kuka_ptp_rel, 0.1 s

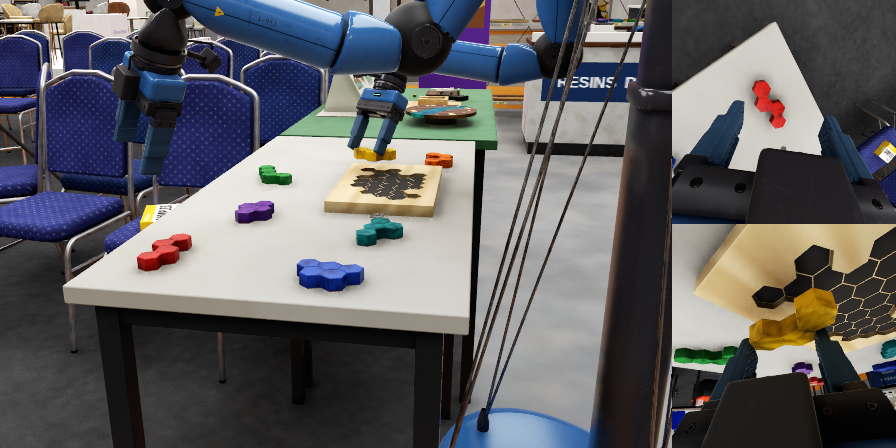R joints 8 -10 106 30 -86 111, 427 -153 77, 24 46 -85, -88 47 0, 62. L joints 26 27 82 13 -91 30, 618 424 183, 36 -8 -93, 74 -58 34, 81. Torso joints 816. Base. Camera 108 1252 379, 25 -92 -31, -96 -26 -1

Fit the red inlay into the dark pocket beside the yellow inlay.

R: PTP_REL {A1 0.76, A2 -0.37, A3 -0.15, A4 0.28, A5 -0.02, A6 -1.59}
R: GRIP(52.3)
L: PTP_REL {A1 -0.14, A2 -1.08, A3 -0.75, A4 1.19, A5 2.47, A6 -7.15}
